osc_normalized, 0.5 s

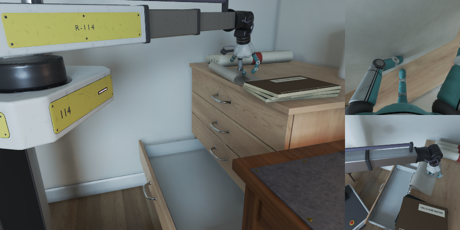R 538 785 856, 12 33 -94, 46 82 35, 87, tips 0 -7 145, 97 56 127, -31 18 147. Camera 462 -472 1100, -20 91 -35, 98 21 -2

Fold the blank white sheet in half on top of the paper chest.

[0.054, 0.029, 0.003, 0.000, 0.000, 0.000, -0.31, 0.000, 0.004, -0.001, 0.000, 0.000, 0.000, 0.000, 0.000, 0.000]
